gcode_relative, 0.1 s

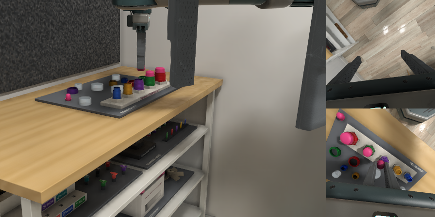R 259 -681 112, 0 0 -100, 62 78 0, 23. L 717 115 266, 0 0 -100, 0 100 0, 128. Base. Camera 951 310 341, -60 -74 -30, -79 62 3

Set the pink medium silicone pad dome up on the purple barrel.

T1 G91 G1 X0.5 Y-0.5 Z-4.5 A0.0 B0.0 C0.0 S0.0
